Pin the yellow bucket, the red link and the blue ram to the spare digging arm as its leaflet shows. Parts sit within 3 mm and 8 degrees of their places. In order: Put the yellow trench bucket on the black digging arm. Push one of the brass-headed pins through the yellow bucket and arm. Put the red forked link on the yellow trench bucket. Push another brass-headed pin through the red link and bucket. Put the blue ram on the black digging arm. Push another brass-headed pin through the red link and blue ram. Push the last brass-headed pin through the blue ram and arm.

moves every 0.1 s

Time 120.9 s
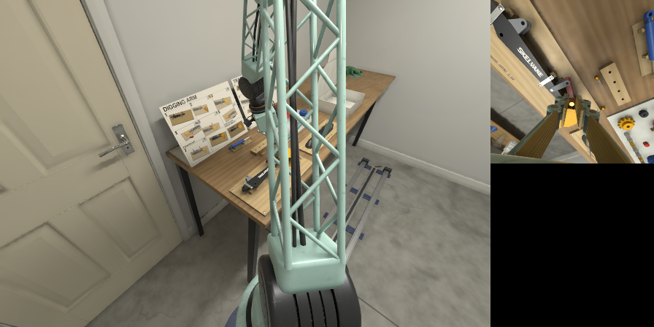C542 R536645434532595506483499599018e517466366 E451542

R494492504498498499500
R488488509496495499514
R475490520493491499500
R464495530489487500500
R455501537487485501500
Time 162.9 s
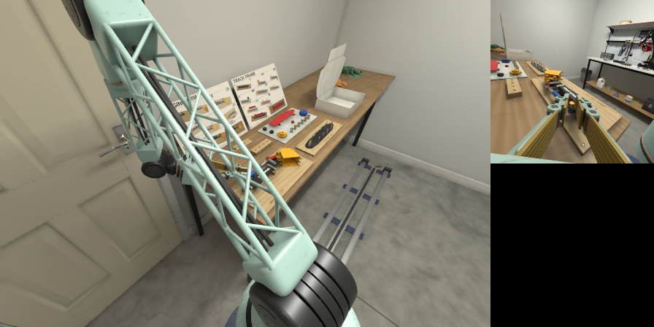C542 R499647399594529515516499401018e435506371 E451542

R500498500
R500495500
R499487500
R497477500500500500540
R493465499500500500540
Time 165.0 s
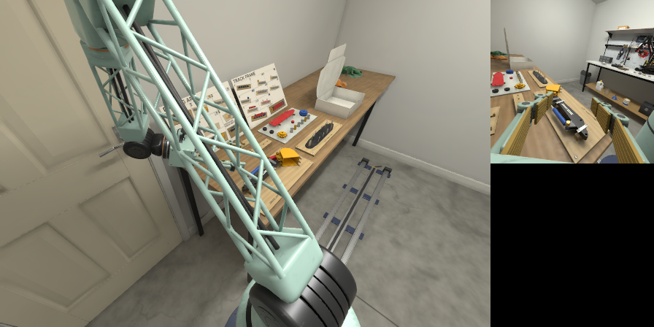C542 R493623398594529515516499401100e444487357 E451542

done
